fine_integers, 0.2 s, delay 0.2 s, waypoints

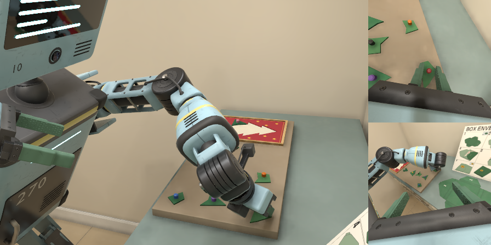R 352 -169 297, 58 64 -50, 73 -68 -3, 110. L 642 98 43, 29 61 -74, 91 -42 1, 28. Base. Camera 727 -542 522, -35 85 -38, 93 36 -5
35186,-16920,29689,-22142,-9351,-12605,11000,64244,9751,4299,-21992,-14199,-8636,2809,0,0,0

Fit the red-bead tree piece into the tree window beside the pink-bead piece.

35174,-16910,29696,-22140,-9353,-12607,11000,64260,9792,4080,-21915,-14299,-8537,9,19,-23,1
